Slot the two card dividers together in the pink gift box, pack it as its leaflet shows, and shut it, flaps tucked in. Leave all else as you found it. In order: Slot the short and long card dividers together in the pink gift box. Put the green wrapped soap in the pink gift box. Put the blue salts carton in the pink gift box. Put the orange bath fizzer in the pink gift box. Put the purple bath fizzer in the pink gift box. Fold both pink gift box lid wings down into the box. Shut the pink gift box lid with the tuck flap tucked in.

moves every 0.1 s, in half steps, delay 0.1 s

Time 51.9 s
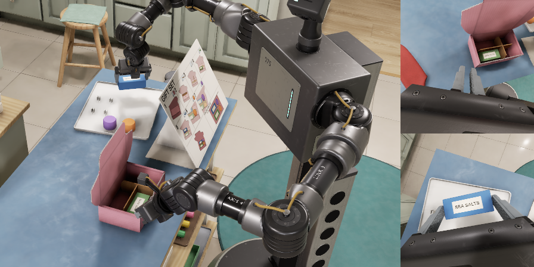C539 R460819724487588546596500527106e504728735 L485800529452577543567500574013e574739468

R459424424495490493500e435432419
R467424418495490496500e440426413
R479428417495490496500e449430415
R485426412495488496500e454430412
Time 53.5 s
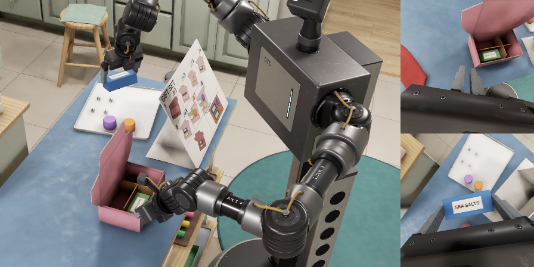C539 R459768647481593530581497559106e493674681 L485801529452577543567500574013e574739468

R539474394497484500500e503488400
R539480394497484503500e504492396
R542488394497484503500e505500395
R543494393497482503500e506508393
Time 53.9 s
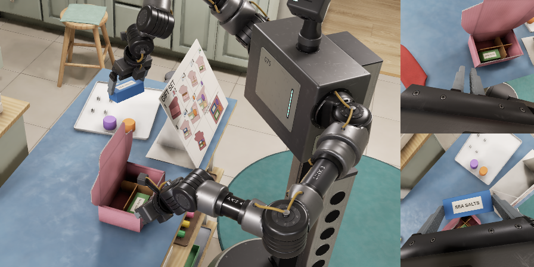C539 R466762625477593527574499567106e496668664 L485800529452577543567500574013e574739468

R543504393499480504500e509516390
R539516394499480504500e510522388
R534532398500480506500
R527544403500478506500
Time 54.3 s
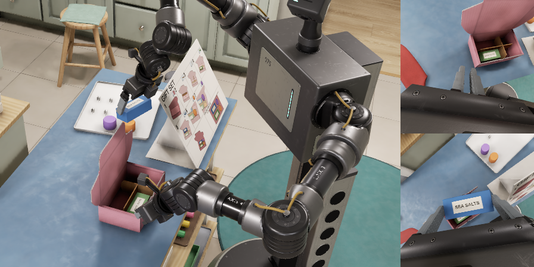C539 R474764602471593523564501577106e500668644 L485800529452577543567500574013e574739468

R519562409502476507500
R510576420502476507500
R498590433504476508500
R488598448504478508500
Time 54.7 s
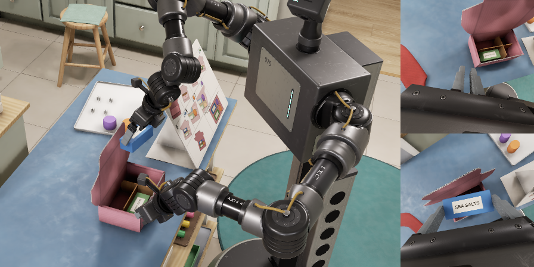C539 R477777583463591519550502586106e502677624 L485801529452577543567500574013e574739468

R478604464504480508500
R470606477505480507500
R465602486505482507500e475610468
R465596494505484507500e471612481
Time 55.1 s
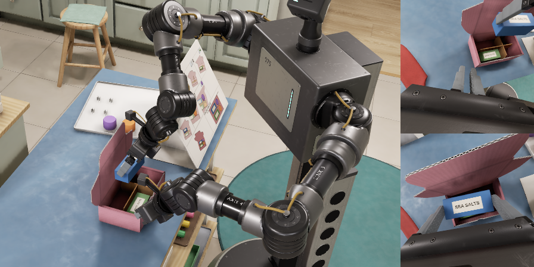C539 R472799575456588517537501593106e500693611 L485801529452577543567500574013e574739468

R470576501503490505500e473596495
R479550506502494504500e477576502
R488524508500496503500
hold
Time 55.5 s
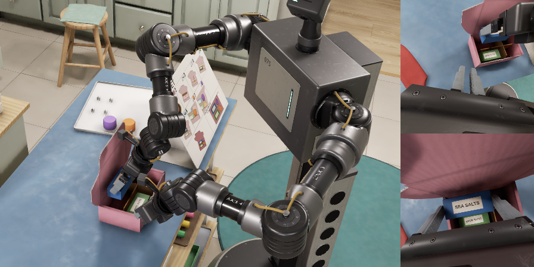C539 R466813574453587515530500595106e495710609 L485801529452577543567500574013e574739468

R503500505
hold
hold
hold
hold
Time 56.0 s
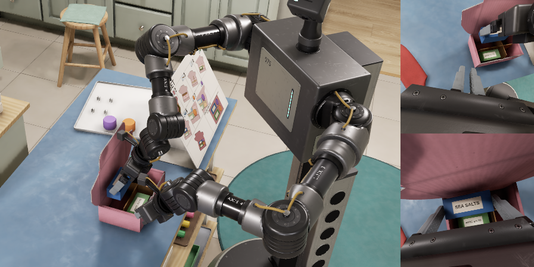C539 R466813574452587515529500596106e495712610 L485801529452577543567500574013e574739468

R503500505
hold
hold
hold
R504520501502500501500
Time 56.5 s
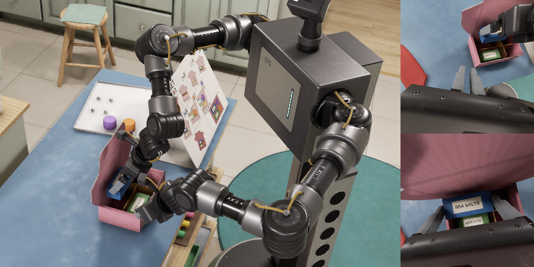C539 R466813574452587515530500596106e494712610 L485801529452577543567500574013e574739468

R503540500500500503500
R504558501e496576489
R503562503e494584495
R503562505e501574493 Le483504511
